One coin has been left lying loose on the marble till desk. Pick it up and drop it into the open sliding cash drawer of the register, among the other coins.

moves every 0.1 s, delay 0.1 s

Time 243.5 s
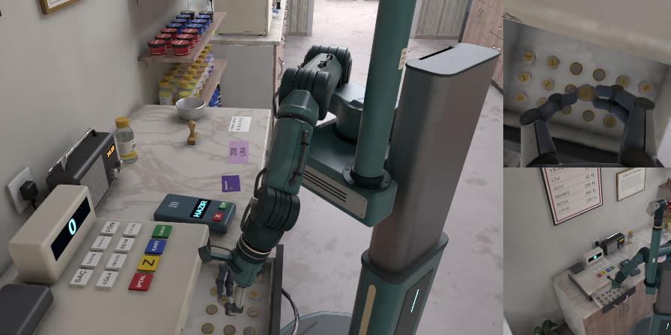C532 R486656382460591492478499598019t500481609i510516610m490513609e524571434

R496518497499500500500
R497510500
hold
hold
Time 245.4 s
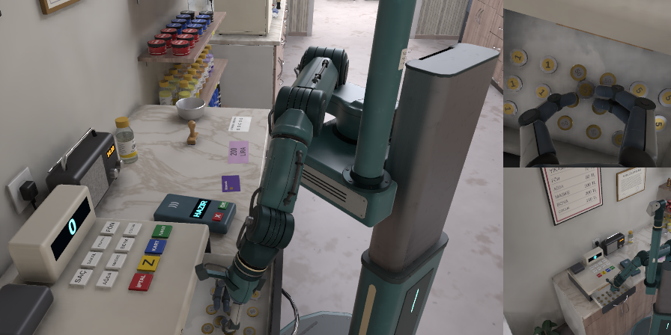C532 R484663381461591491478500598022t500479609i510517609m490514609e522579432

hold
hold
hold
Rt500501499
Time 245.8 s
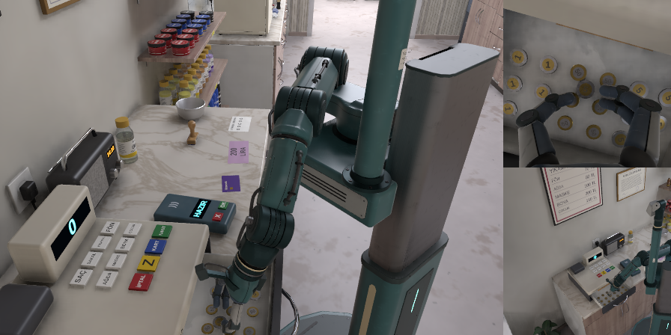C532 R484663381461591491478500598030t500477609i510521609m490521609e522579432

R501494501t500494500i500507500m500507500
R501485501t500488504i500516507m500516507
R503473502t500485510i500518511m500518512
R506459502t500487510i500513509m500513510
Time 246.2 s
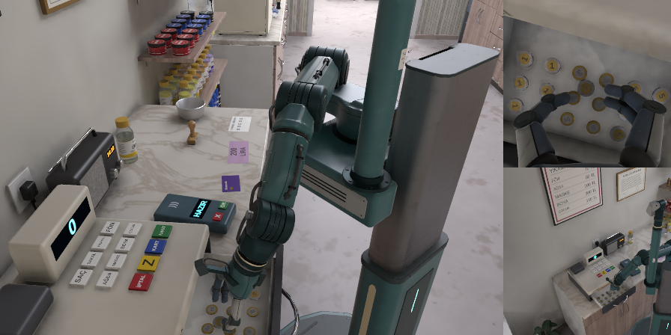C532 R484657381461591491478501598053t500467613i510535616m490535616e523574433

R508451503
R510450504m500501501
R511457504
R510467503
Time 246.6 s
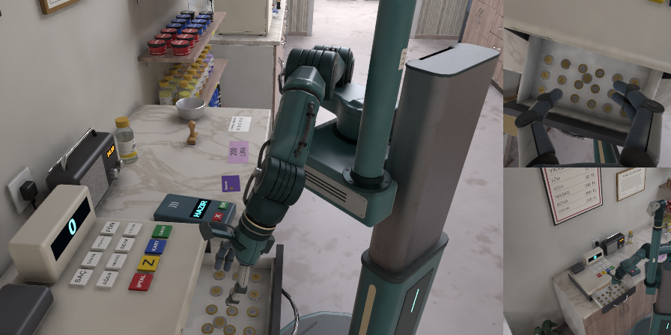C532 R488638382460591490478501598067t500459620i510541620m490540621e527562436

R507480502
R503492501
R501498501
hold
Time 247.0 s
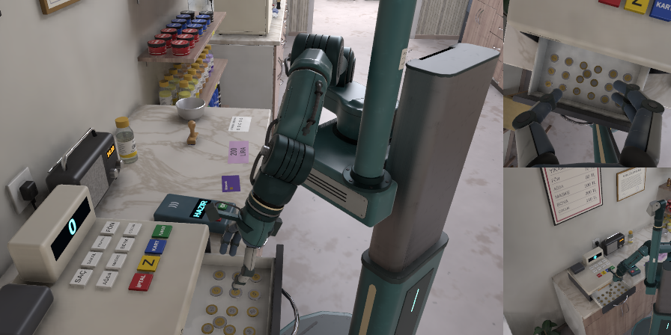C532 R490631382461591491478500598067t500459620i510540620m490540620e529556438

hold
hold
hold
hold
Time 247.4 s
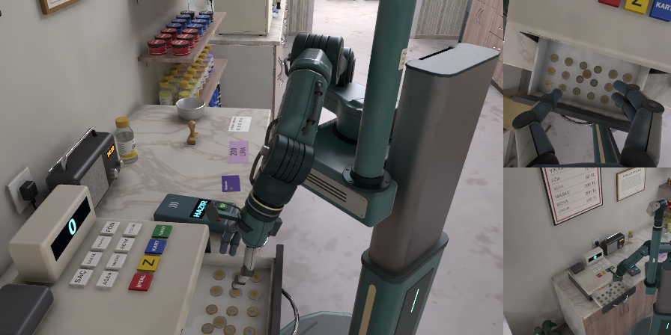C532 R490631382461591491478500598067t500459620i510540620m490540620e529556438

hold
hold
hold
hold
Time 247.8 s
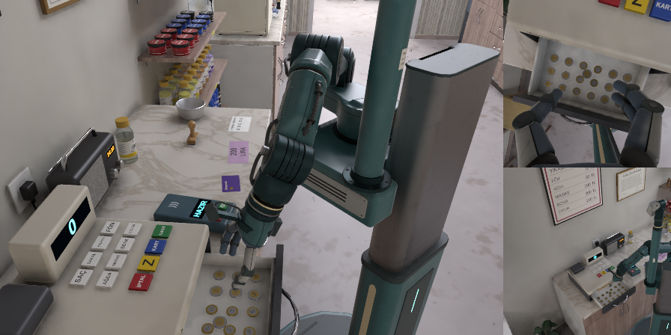C532 R490631382461591491478500598067t500459620i510540620m490540620e529556438

done
